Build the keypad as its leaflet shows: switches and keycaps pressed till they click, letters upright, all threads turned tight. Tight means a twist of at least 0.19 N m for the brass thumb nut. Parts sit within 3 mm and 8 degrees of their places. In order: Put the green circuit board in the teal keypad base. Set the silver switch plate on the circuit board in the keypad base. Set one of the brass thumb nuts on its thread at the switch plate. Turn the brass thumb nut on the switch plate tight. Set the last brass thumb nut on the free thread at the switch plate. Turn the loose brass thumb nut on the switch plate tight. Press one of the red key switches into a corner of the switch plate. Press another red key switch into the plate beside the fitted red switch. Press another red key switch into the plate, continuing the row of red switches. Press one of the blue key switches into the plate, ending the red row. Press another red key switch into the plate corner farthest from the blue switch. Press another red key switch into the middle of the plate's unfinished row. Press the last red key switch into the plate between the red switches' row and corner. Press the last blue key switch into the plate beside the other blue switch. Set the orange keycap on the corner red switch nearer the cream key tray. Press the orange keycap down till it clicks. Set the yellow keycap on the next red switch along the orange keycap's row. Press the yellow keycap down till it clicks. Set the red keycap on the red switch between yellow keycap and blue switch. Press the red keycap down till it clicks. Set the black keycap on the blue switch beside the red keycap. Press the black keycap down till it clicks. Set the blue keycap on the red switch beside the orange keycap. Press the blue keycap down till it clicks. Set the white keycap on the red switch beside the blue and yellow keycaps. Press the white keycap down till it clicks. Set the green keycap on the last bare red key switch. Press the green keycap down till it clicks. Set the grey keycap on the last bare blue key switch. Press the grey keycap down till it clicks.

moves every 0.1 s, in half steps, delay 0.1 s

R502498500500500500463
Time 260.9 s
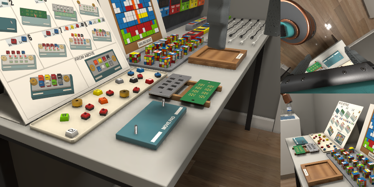C524 R531523342500600500419500441110

R505502508500504500500
R504506520500508500500
R506518544500520500500
R509532574500534500500
R509548604500548500500
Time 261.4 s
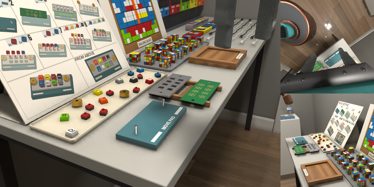C524 R531525346500600500416500446073

R511560625500558502500
R513566639500562500500
R513568645502566500500
R513568649502566500500
R513570649502568500500
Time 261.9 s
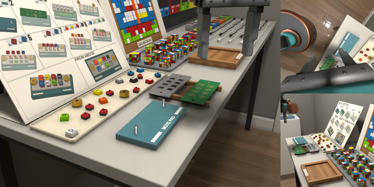C524 R533538375500600499401500488073

R513570649502568500500
R513570649502568500500
R513568643502564500500
R512562635504560500500
R510552612504550500500
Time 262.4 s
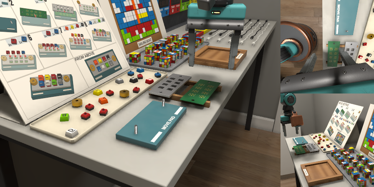C524 R535553403500600499406501533073

R507536582504536500500
R507522552502522500500
hold
hold
hold
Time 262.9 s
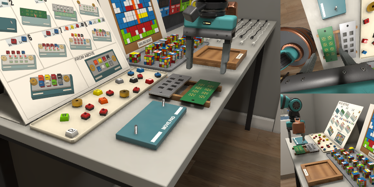C524 R536558414500600499412500548073

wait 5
R504496498
hold
hold
hold
R500500500
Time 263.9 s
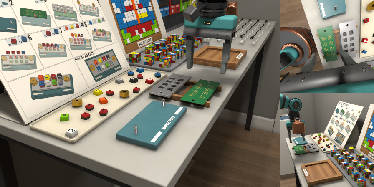C524 R537557414500600500412500548073

R498518502
R494540503
R494556503500502500500
R496560500
R500554500
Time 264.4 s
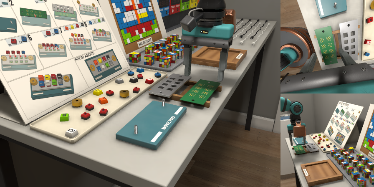C524 R535565415501600500413501549073

R502542500
R502530500
R502518500
hold
hold
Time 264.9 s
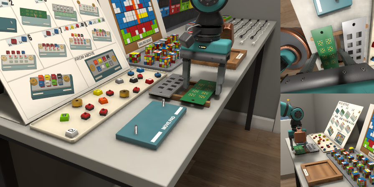C524 R535572415500600500413500549073

hold
hold
R502498500500500502481
hold
hold
hold
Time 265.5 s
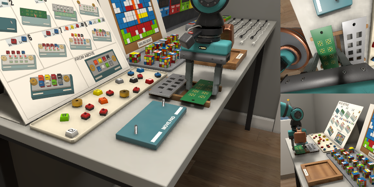C524 R535572415500600500413500549057

R502492500
R502484500
R500470498
R498452496
R485442485
R465442469500498500500
